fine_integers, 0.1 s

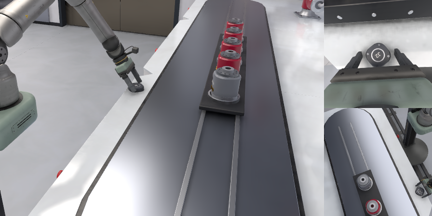R 588 -314 790, 2 -54 -84, -100 -3 0, 96. Base. Camera -829 -706 1451, 87 16 -47, 21 -98 6
58758,-31427,78985,19258,-18706,5687,9571,0,0,0

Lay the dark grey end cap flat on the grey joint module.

58774,-31421,79010,19167,-18780,5662,5571,0,0,0
